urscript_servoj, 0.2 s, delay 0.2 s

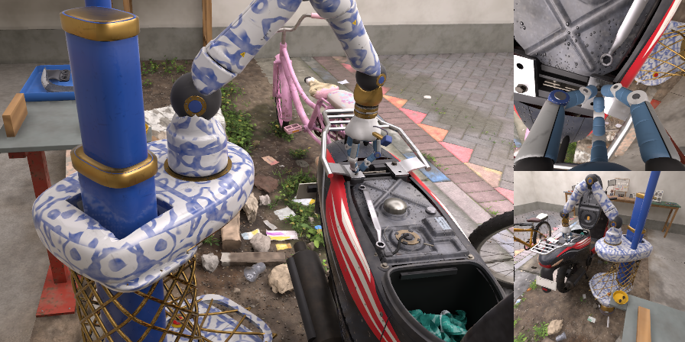R joints 46 35 18 111 -17 37 -146, 427 -226 61, -1 1 -100, -62 79 1, 8, tips 0 -12 146, 11 6 146, -10 5 146. Torso joints 476. Base. Camera -671 -775 705, 68 55 -49, 64 -76 3
servoj([0.8040, 0.6108, 0.3106, 1.9397, -0.2930, 0.6422, -2.5469])
rq_move(241)
set_thumb([0.000, -0.012, 0.146])
set_index([0.011, 0.006, 0.146])
set_middle([-0.010, 0.005, 0.146])
set_torso([0.476])
set_base([0.000, 0.000, 0.0000])

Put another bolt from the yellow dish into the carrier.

servoj([0.8015, 0.6164, 0.3080, 1.9417, -0.2962, 0.6342, -2.5437])
rq_move(255)
set_thumb([0.000, -0.004, 0.142])
set_index([0.004, 0.001, 0.142])
set_middle([-0.004, 0.000, 0.142])
set_base([0.000, 0.000, -0.0004])
